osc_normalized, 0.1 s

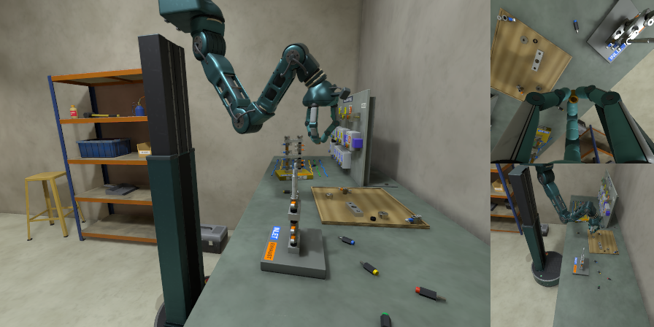R 481 -205 268, 0 1 -100, -100 -9 0, 11, tips 0 -12 152, 13 7 152, -13 8 152. Base. Camera 412 -929 342, -21 96 -20, 98 21 -3

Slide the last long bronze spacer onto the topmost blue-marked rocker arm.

[-0.068, -0.122, 0.016, -0.004, -0.001, -0.089, 1.00, 0.000, 0.000, 0.000, 0.000, 0.000, 0.000, 0.000, 0.000, 0.000, 0.000, 0.000, 0.000]
